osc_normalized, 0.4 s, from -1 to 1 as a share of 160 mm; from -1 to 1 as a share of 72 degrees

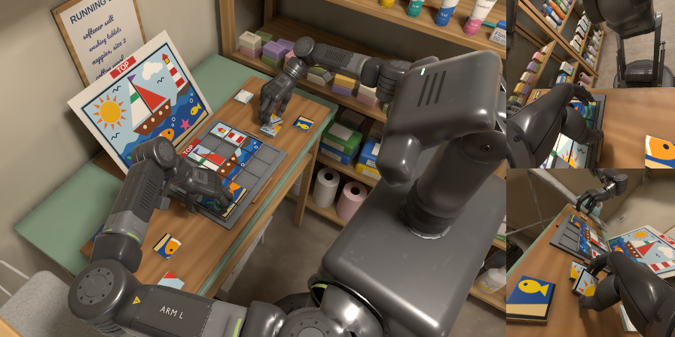R 498 -353 45, 3 30 -95, 11 95 30, 51, tips 15 14 125, 24 80 126, 6 80 125, -10 40 66, -21 39 59. L 412 34 83, 5 4 -100, 73 69 6, 60, tips 15 -9 125, 24 -83 125, 6 -84 125, -10 -41 66, -21 -39 60. Base. Camera 17 349 911, 37 -47 -80, -78 -63 1

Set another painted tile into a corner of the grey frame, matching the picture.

[-0.002, 0.005, 0.024, 0.000, 0.000, 0.000, 0.28, 0.006, 0.035, -0.006, -0.002, -0.010, -0.002, 0.000, -0.010, -0.005, 0.000, 0.003, -0.007, 0.000, 0.000, 0.000, -0.086, 0.324, 0.006, -0.007, 0.007, -0.145, -0.25, 0.000, 0.000, 0.000, 0.000, 0.000, 0.000, 0.000, 0.000, 0.000, 0.000, 0.000, 0.000, 0.000, 0.000, 0.000, 0.000, 0.000, 0.000]
